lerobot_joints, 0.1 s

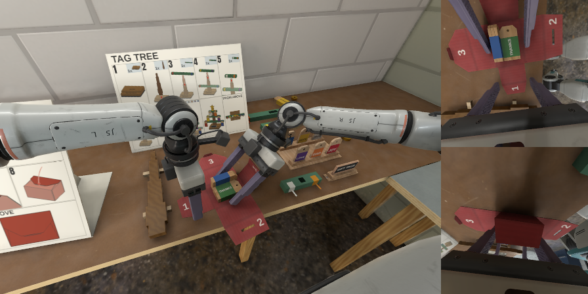R joints 72 64 -86 104 -64 58 -65, 427 -166 798, -2 65 -76, -100 -3 0, 85. L joints 98 1 -105 84 -80 76 -7, 420 -60 807, 0 0 -100, -100 -3 0, 86. Torso joints 272. Base. Camera 146 -31 1247, 68 -27 -68, -38 -93 0
{"right_j1.pos": 71.8, "right_j2.pos": 64.1, "right_j3.pos": -86.0, "right_j4.pos": 104.0, "right_j5.pos": -63.9, "right_j6.pos": 57.8, "right_j7.pos": -65.2, "right_grip.pos": 67, "left_j1.pos": 97.9, "left_j2.pos": 0.6, "left_j3.pos": -105.1, "left_j4.pos": 84.0, "left_j5.pos": -80.0, "left_j6.pos": 76.2, "left_j7.pos": -7.3, "left_grip.pos": 67, "t1.pos": 272.4, "forward.pos": 0.0, "left.pos": 0.0, "turn_left.pos": 0.0}

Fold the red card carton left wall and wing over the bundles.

{"right_j1.pos": 71.6, "right_j2.pos": 63.8, "right_j3.pos": -86.3, "right_j4.pos": 103.7, "right_j5.pos": -64.4, "right_j6.pos": 57.7, "right_j7.pos": -65.1, "right_grip.pos": 67, "left_j1.pos": 97.5, "left_j2.pos": 0.2, "left_j3.pos": -105.6, "left_j4.pos": 83.5, "left_j5.pos": -80.4, "left_j6.pos": 76.2, "left_j7.pos": -7.3, "left_grip.pos": 67, "t1.pos": 271.9, "forward.pos": 0.0, "left.pos": 0.1, "turn_left.pos": 0.0}
